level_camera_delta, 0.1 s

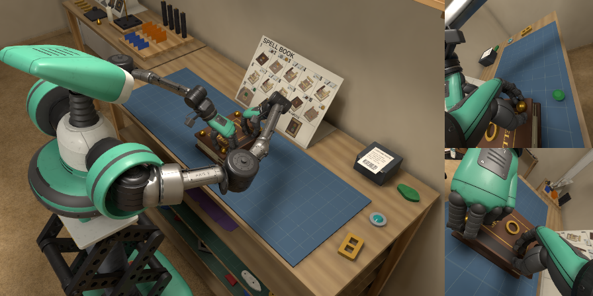R 105 994 1105, 0 100 1, -69 0 72, 12, tips 15 33 124, 24 60 125, 7 61 125, -10 40 66, -21 39 59. L 3 991 1019, -1 100 1, -94 -1 34, 27, tips 14 -25 124, 24 -67 125, 5 -67 125, -10 -40 60, -21 -40 54. Base. Camera 1081, 0 70 72, 100 0 0

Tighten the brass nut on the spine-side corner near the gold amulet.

R500509499500500501503t500496501i500500500m499500500r500501500l500500499 L503500501500449499501t501500500i500499500m500500500r500500502l501500502
